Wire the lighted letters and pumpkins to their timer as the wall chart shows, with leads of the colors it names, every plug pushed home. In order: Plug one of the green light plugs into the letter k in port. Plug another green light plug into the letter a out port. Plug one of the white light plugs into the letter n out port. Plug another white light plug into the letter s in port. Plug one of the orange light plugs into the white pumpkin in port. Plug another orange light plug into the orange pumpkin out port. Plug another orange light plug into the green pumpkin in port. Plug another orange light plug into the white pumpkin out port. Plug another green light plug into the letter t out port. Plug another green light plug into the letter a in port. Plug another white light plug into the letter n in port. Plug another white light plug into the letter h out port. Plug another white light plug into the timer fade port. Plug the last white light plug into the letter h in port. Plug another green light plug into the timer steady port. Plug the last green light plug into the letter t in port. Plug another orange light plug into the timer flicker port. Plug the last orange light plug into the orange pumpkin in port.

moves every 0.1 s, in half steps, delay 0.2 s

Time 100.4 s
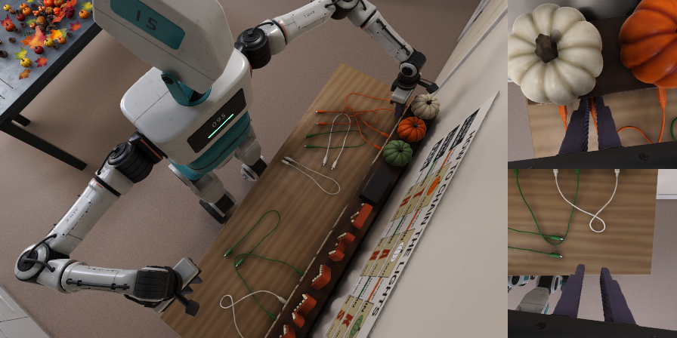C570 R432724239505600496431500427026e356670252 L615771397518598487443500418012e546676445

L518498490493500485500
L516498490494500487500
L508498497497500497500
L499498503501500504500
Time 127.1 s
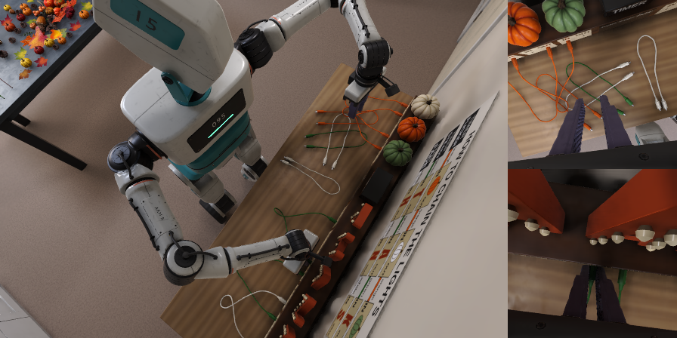C570 R518772258519597486443500418012e440674253 L559723374505600496431500427026e543669450

R517500488
R507500496499500496500e500494500
R498498501503500503500e505494503
R497498503503500503500
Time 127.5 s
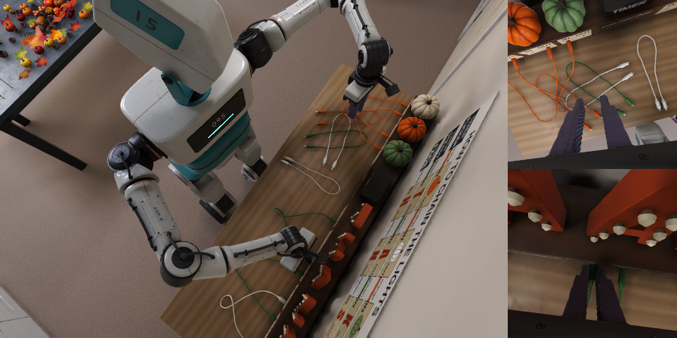C570 R518772258523596483443499418012e438673252 L560723374505600496431500427026e543669450

hold
hold
R499500503501500502514
hold
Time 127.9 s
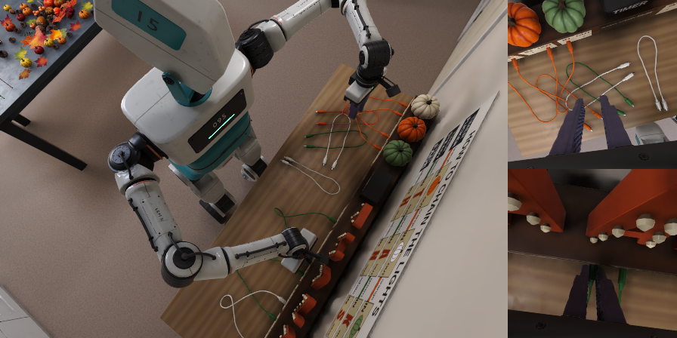C570 R518772258522596485443500418012e439672252 L560724374504600496431500427026e543669450

hold
R497500503
hold
hold
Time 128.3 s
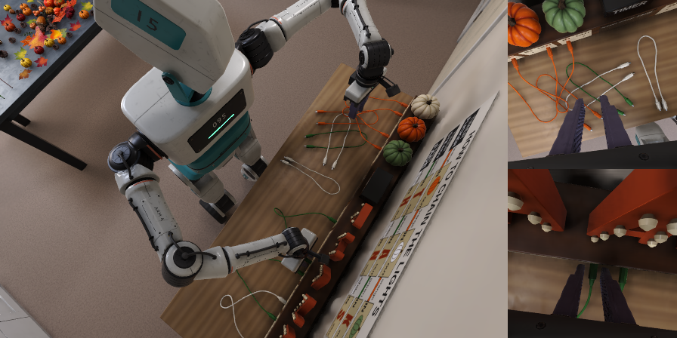C570 R518772258521597485443500418026e439672252 L560724374504600496431500427026e543669450

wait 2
R496482501
R492466507500496500500
R489452518500486500500
R487450532500472500500
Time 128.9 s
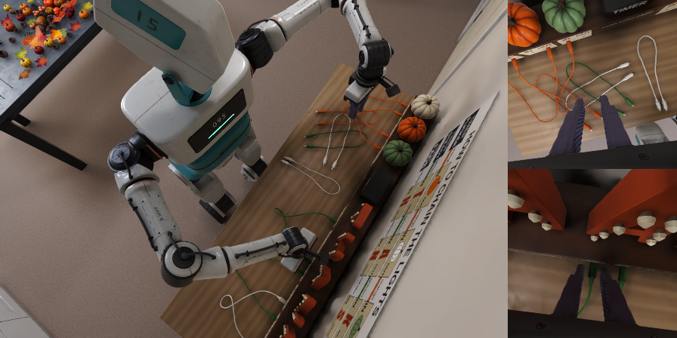C570 R517769258521597485443500418026e437670252 L560724374504600496431500427026e543669450

R488460546502454499500e480476492
R490476558503440501500e483484493
R491484562500432500500e487496494
R493486566500428500500e492500496
